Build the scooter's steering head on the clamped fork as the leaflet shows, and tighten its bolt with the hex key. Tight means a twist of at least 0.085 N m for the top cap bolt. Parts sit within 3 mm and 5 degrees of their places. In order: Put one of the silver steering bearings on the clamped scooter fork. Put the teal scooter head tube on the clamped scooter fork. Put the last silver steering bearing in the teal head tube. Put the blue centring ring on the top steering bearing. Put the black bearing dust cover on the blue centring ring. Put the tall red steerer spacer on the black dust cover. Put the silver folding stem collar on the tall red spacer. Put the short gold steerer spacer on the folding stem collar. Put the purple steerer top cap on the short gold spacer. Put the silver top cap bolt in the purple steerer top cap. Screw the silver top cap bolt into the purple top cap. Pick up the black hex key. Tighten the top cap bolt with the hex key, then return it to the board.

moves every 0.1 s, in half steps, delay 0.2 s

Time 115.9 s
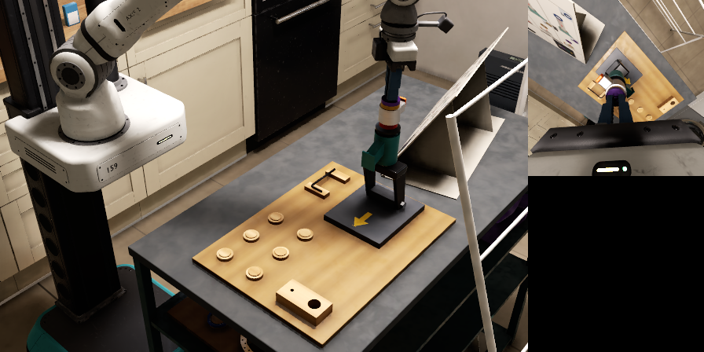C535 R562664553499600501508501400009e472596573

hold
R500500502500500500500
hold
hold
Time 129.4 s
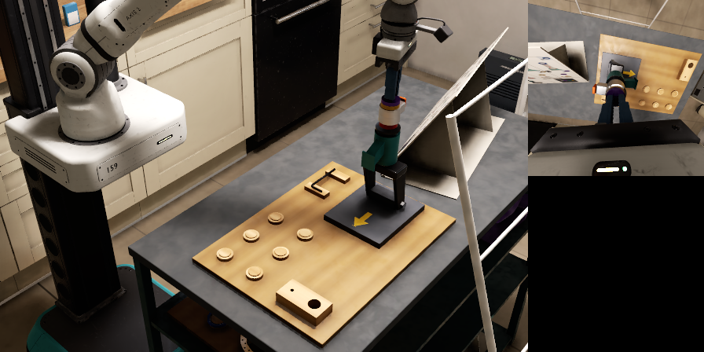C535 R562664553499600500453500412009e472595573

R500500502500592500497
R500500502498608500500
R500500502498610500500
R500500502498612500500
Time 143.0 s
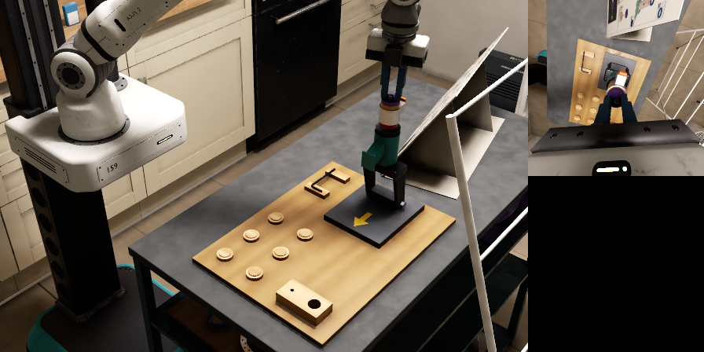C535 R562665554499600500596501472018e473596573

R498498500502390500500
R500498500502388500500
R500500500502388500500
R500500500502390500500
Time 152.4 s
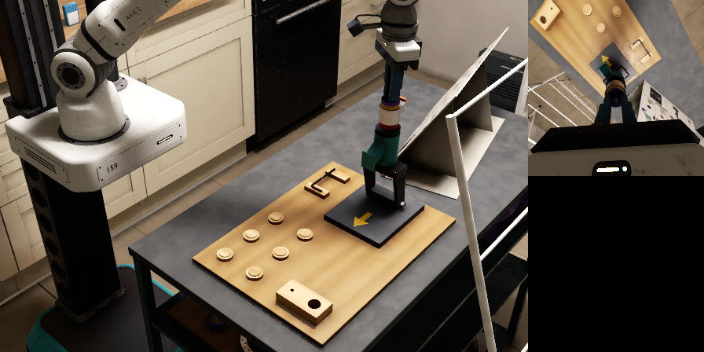C535 R562665553500600500469500595017e472595574

R500500500500390498500
R498498500500388500500
R500498502500388500500
R500500502502390500500
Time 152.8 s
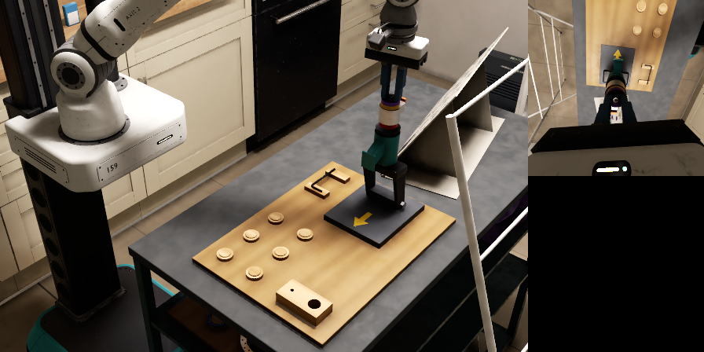C535 R562665553500600500410500543017e472595573

R500500500502390500500
R500500498500390500500
R500500500500390500500
R500498502502388500500
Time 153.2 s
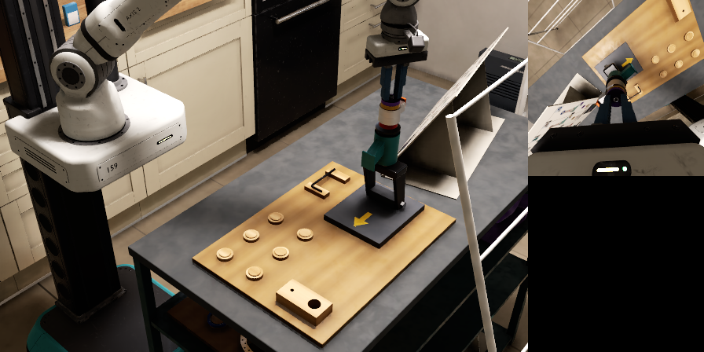C535 R563665553500600501407500463017e472595573

R500498500502412500500
R498500500500458500500
R498500500500490500500
hold
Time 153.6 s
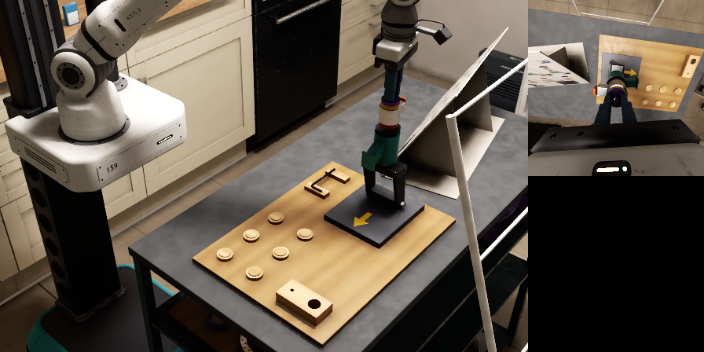C535 R563665553499600501452500412017e473596573

R500500500500500500492
hold
hold
hold
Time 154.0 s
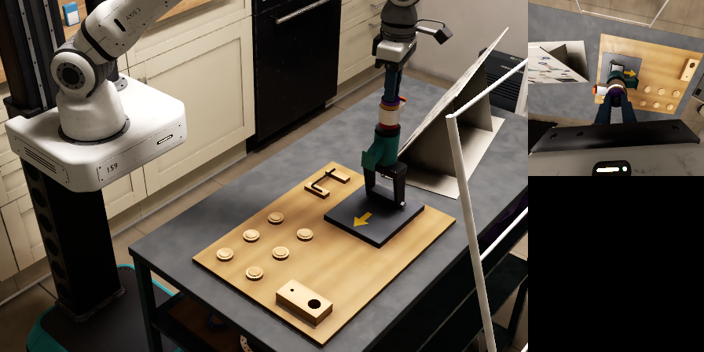C535 R562665553499600501453500412017e473596573

hold
hold
R502500502500524498500
R502500502500568498500
R502500502500600500500
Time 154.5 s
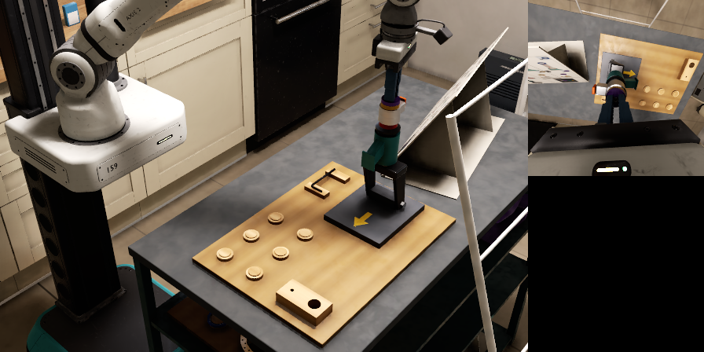C535 R562665553499600500453500412009e473596573

R502500502500610500500
R500500502498612500500
R500498502498612500500
R500498502500612500500
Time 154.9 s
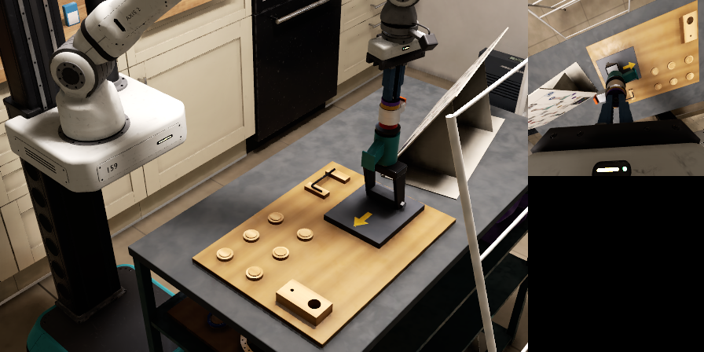C535 R562665553500600501410500456009e472595573

R500498502500612500500
R500498502500610500500
R500498502498610500500
R498498502498612500500
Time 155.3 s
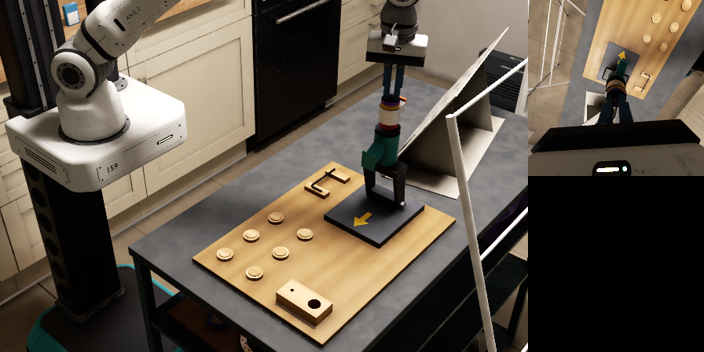C535 R563665553500600501407500536009e472595573

R498498502500612500500
R498498502500610500500
R498498502500610500500
R498498502500610500500
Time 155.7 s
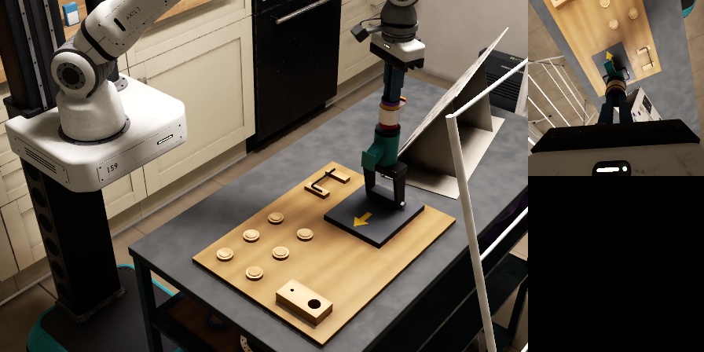C535 R563665553500600500463500593009e472595574

R497498504500610500500
R497498504500612500500
R497498504500612500500
R497498504500610500500
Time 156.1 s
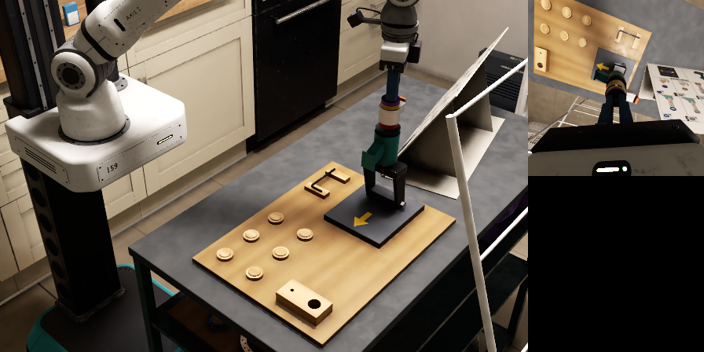C535 R563665553500600500542500591009e472595574

R499498504500610500500
R500498502500610500500
R500498500500610500500
R500498500500612500500
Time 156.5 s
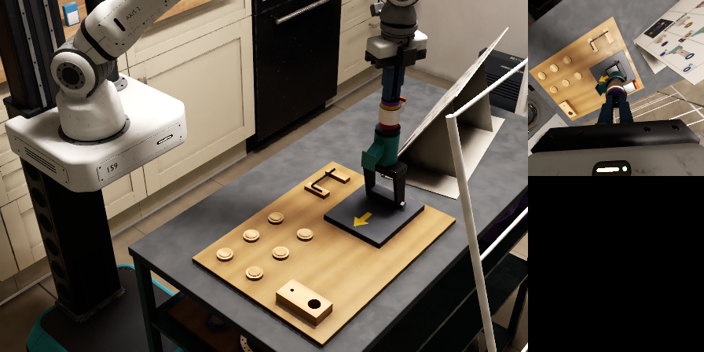C535 R562665554500600500595500532010e472595574

R498498500500612500500
R498500500498610500500
R498500500498610502500
R498500502500612502500
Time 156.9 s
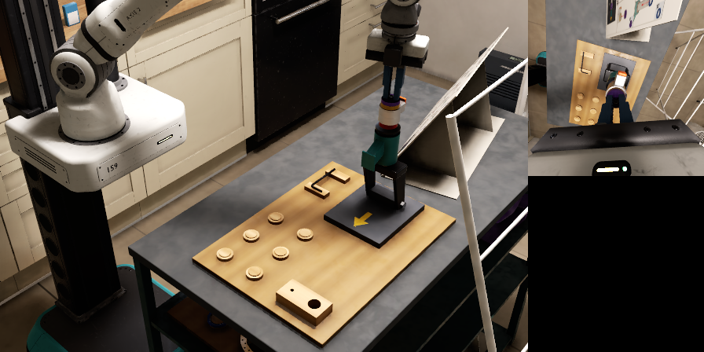C535 R563665554500600501588501452010e472596573

R498500502500612500500
R496500501500586500500
R498500502500542500500
hold
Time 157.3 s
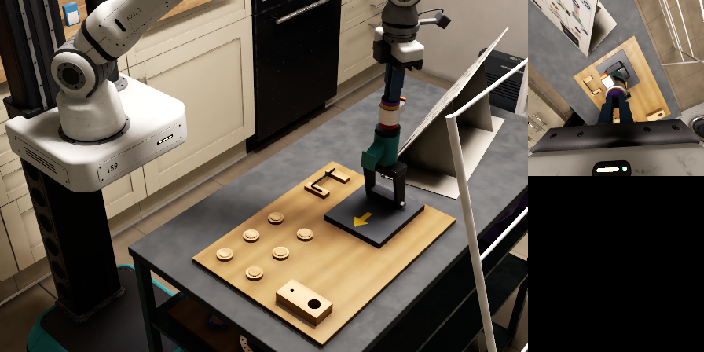C535 R563665553500600501525501403010e473596573

hold
R497500504500500500515
hold
hold
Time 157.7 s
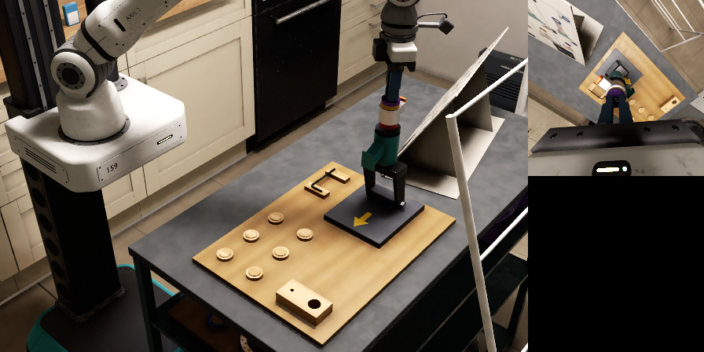C535 R563665553500600501507501400009e472596573

R500498500
hold
hold
hold
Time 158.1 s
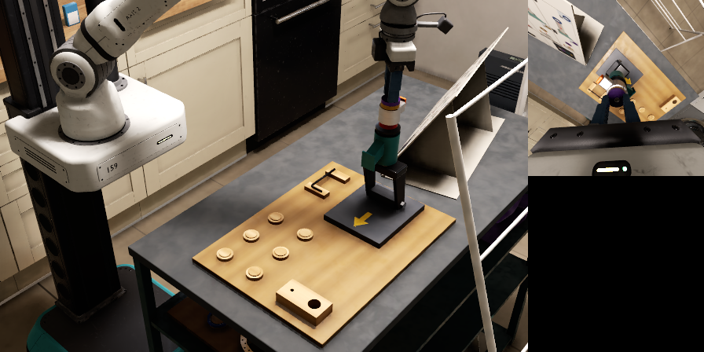C535 R562665554500600501507501400024e472595573

R500490500
R498480500500498502500
R493472503496492501500
R488472508491484502492
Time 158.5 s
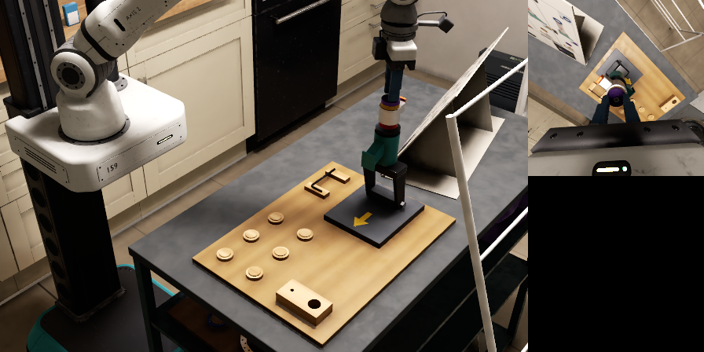C535 R563663553500600501507501400024e472595573

R479480512485472505500
R470494516480462508500
R465510519475452511500
R465522521473444513500
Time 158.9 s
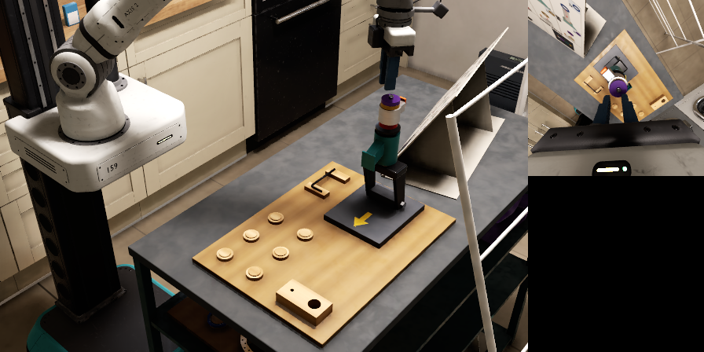C535 R559659555497600492522493403016e470592576

R470530518475440513500
R472536515474442515500
R477540512476442517500
R481542510478442520500
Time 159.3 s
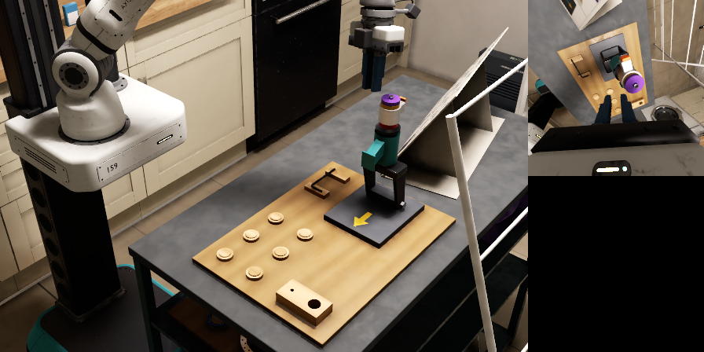C535 R552664559496596472560480423016e465586583

R482542509479442520500
R482542509479442520500
R483540511479442520500
R483542513481442523500
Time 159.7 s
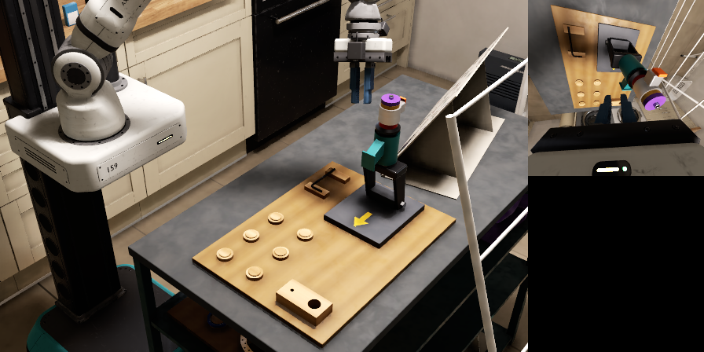C535 R548673561498589455589481459016e463585588

R483542511483442525500
R485540511483442525500
R485540511485444525500
R485540513485444525500
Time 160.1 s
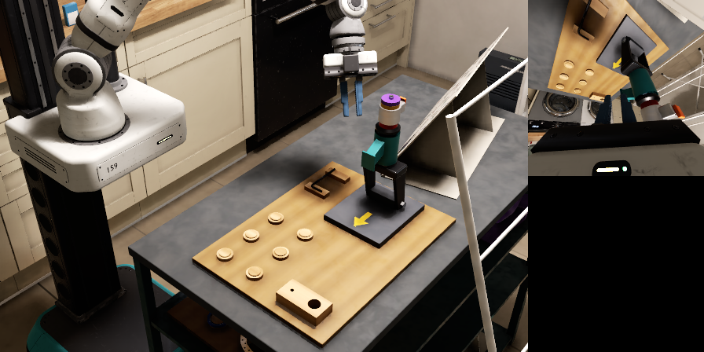C535 R545682563506583444600495503016e463584593

R485542513485442525500
R485542515486442528500
R485542515486444528500
R485542513486444528500
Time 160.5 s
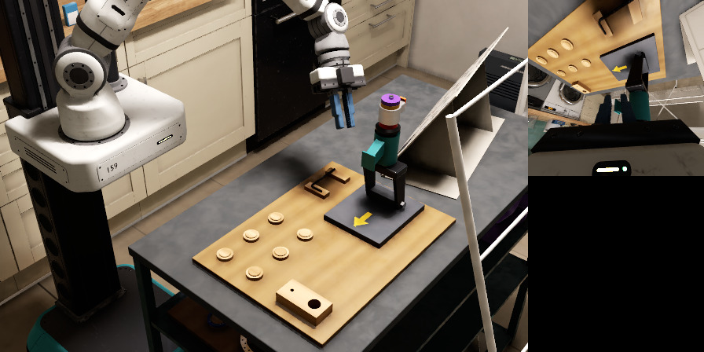C535 R542691566516578439589516544016e462584596

R485544515488444528500
R484544517488444530500
R484544517488442530500
R482544517490442529500
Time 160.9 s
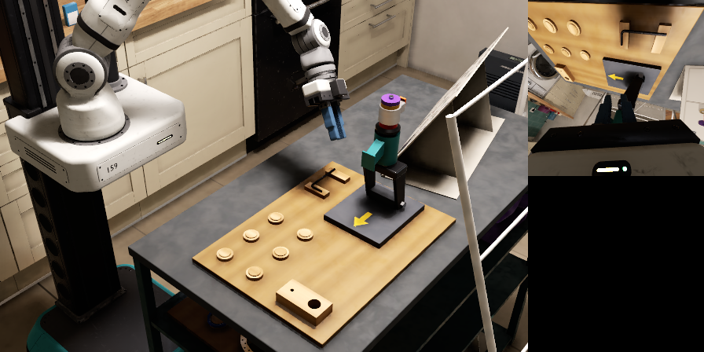C535 R538701570525576440558537572016e463585597

R482544517490444529500
R482546517490444529500
R484548517492444529500
R482546517492442529500
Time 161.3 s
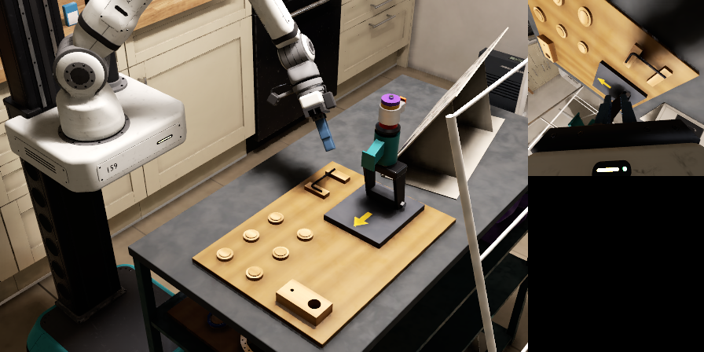C535 R535710573533578446514552584016e465586598

R480546518492442529500
R479546520492444527500
R482544519495448525500
R485538515496456522500
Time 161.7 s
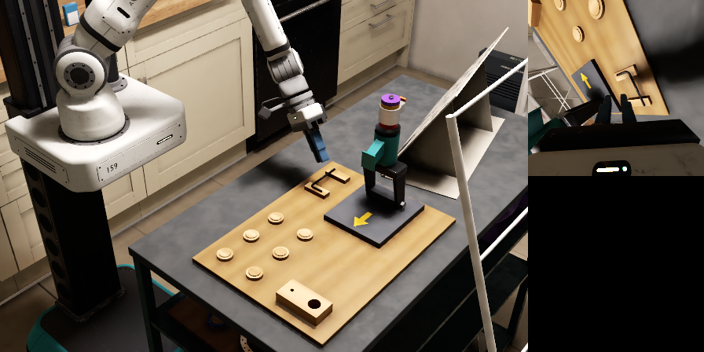C535 R531720577537582457467555577016e467589598

R490526510497468514500
R493516507498480508500
R497508504501490504500
hold
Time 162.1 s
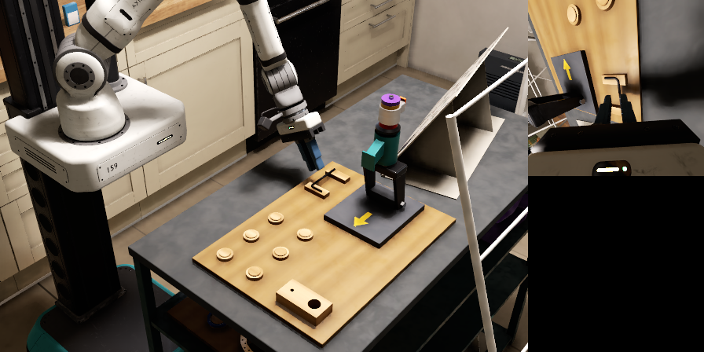C535 R528727580537586465439551561016e470591597

hold
hold
R500504498500502500496
R503510496
R506518493
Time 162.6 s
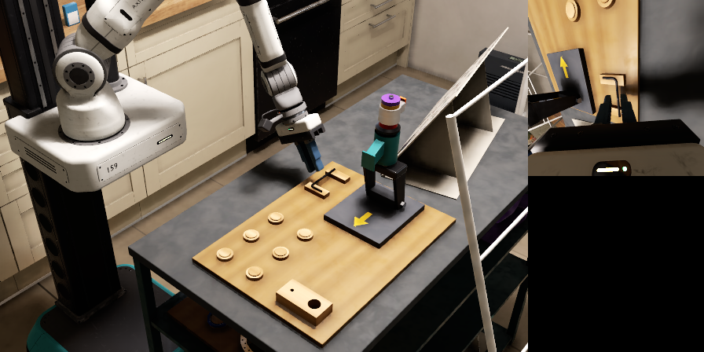C535 R528728580537587466437550560016e470592597

R506522491
R506524491
R507522493
R505516495498500502500
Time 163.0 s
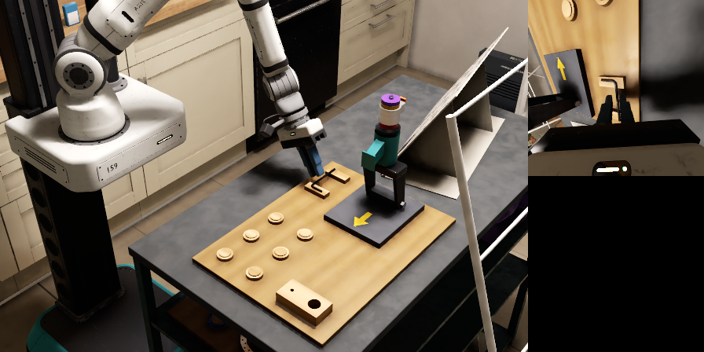C535 R529732579536587466437550560012e473594596

R503510496
hold
hold
R500500500500500498488
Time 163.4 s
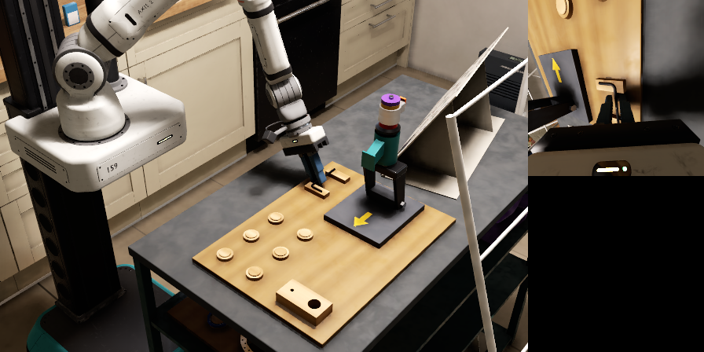C535 R530735578536587465437550560012e476598596

hold
hold
hold
hold
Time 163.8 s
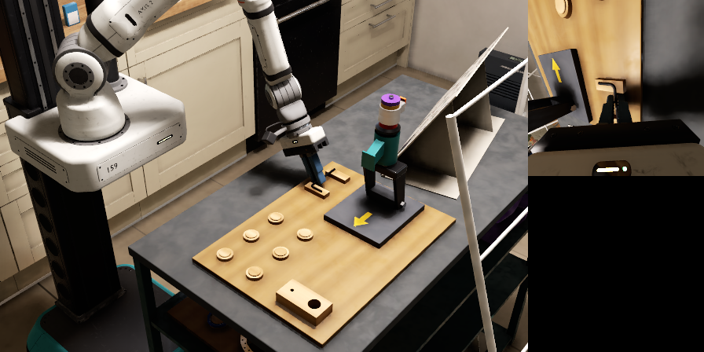C535 R530735578536586465438550560005e476598596

hold
R500492500
R500482500
R500466500502502502500
R500454498504502503500
R502448498507504504500
